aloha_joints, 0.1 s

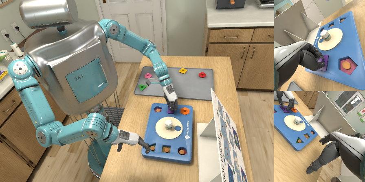R joints 47 13 -31 90 41 -84 -8, 542 -74 162, 0 0 -100, 70 71 0, 96, tips 15 -12 123, 21 106 124, 4 106 125. L joints 11 47 -22 115 33 -61 21, 447 274 55, 5 -2 -100, -97 26 -5, 7, tips 15 -35 124, 24 -56 125, 6 -57 125. Torso joints 402. Base. Camera 931 -263 883, -60 41 -68, 66 74 -14
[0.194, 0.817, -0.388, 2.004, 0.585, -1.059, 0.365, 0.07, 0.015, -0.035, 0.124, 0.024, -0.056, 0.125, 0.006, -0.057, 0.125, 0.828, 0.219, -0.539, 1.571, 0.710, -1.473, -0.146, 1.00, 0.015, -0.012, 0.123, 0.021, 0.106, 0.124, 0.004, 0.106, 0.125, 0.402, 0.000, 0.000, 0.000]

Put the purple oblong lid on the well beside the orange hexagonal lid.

[0.189, 0.811, -0.392, 1.993, 0.576, -1.049, 0.363, 0.00, 0.017, -0.048, 0.119, 0.023, -0.050, 0.123, 0.006, -0.050, 0.122, 0.828, 0.219, -0.539, 1.571, 0.710, -1.473, -0.146, 1.00, 0.015, -0.012, 0.123, 0.021, 0.106, 0.124, 0.004, 0.106, 0.125, 0.402, 0.000, 0.000, 0.000]
